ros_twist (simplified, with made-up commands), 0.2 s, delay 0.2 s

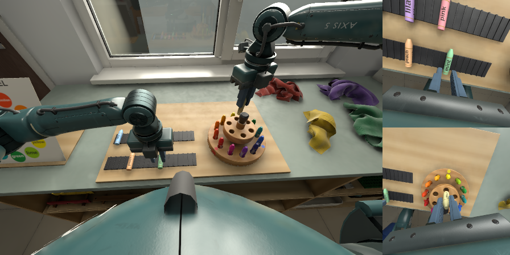R 461 -188 177, 0 1 -100, 39 -92 -1, 14. L 340 89 61, 0 0 -100, 0 -100 0, 21. Base. Head -3 49. Camera 107 -4 467, 66 -3 -75, -5 -100 0

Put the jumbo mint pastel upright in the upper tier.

right_twist: {linear: {x: 0.005, y: 0.000, z: -0.035}, angular: {x: 0.00, y: 0.00, z: 0.00}}
right_gripper: {position: 0.009}
left_twist: {linear: {x: -0.001, y: -0.004, z: -0.036}, angular: {x: 0.00, y: 0.00, z: 0.00}}
left_gripper: {position: 0.021}
cmd_vel: {linear: {x: 0.000, y: 0.000}, angular: {z: 0.00}}
head: {pan: 0.00, tilt: 0.00}
